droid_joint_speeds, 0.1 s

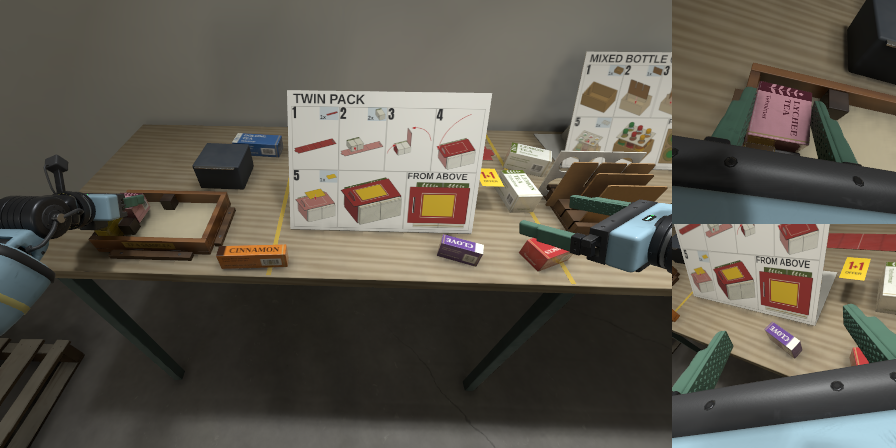R joints 23 48 13 127 -114 60 -5, 503 -335 200, 79 43 -44, 48 -88 0, 110. L joints 54 43 -19 74 -133 42 1, 688 478 68, 83 -3 -55, -3 -100 1, 54. Torso joints 452. Base. Head 0 46. Camera 167 0 528, 70 0 -72, 0 -100 0

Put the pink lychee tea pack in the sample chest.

[0.00, 0.00, 0.00, 0.00, 0.00, 0.00, 0.00, 0.00, -0.03, 0.01, 0.01, -0.01, 0.02, -0.03, -0.02, 0.53, 0.000, 0.000, 0.000, 0.00, 0.00, 0.00]
